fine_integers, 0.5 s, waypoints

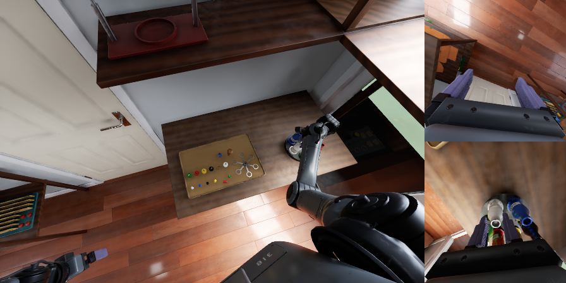R 247 -650 147, 0 0 -100, 87 -50 0, 33. L 301 437 252, 0 0 -100, 0 100 0, 94. Base. Head -31 66. Camera 211 -31 944, 35 -22 -91, -52 -85 0
24725,-64977,14667,-27188,-15733,36,3300,30111,43748,25182,-11,-31414,2,9400,0,0,0,-5483,11442

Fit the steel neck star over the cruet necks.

27633,-56195,15239,-25939,-17717,-42,4799,30118,43797,25162,-10,-31418,-6,9400,1,5,0,-5460,11442
